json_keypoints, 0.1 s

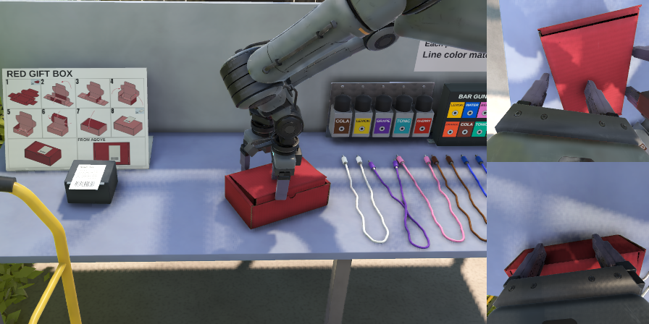R 450 -98 65, 5 -5 -100, -55 -84 1, 90. L 342 7 101, 8 -6 -99, 56 -83 10, 70. Base. Camera -160 1140 997, 39 -73 -56, -87 -49 2
{"right": {"points": [444.0, -91.8, 184.4, 480.2, -51.5, 64.0, 419.9, -143.7, 65.4]}, "left": {"points": [332.1, 13.9, 220.4, 366.6, -30.5, 105.3, 316.8, 43.6, 96.7]}, "base": [0.0, 0.0, 0.000]}

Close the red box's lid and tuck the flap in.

{"right": {"points": [444.3, -91.9, 184.3, 480.4, -51.7, 63.8, 420.1, -143.8, 65.3]}, "left": {"points": [336.4, 10.4, 207.8, 364.8, -29.6, 89.4, 314.7, 44.8, 86.3]}}
